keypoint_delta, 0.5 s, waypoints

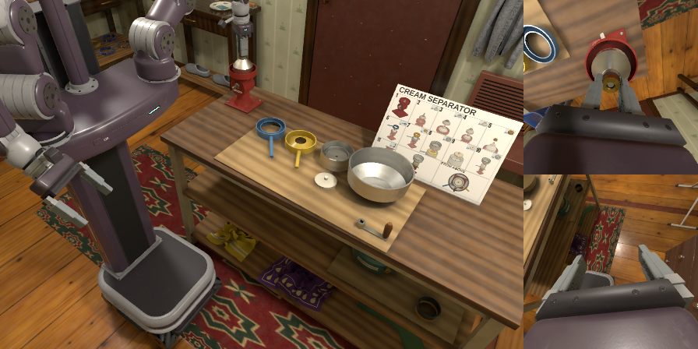R -378 624 571, 66 73 -16, -23 0 -97, 94. L -74 671 1509, 2 100 0, -38 1 92, 30. Base. Camera 933, 1 68 74, 100 -1 0

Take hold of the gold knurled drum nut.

R500500500501500501501500501 L500502500532500469467501532 B500500500
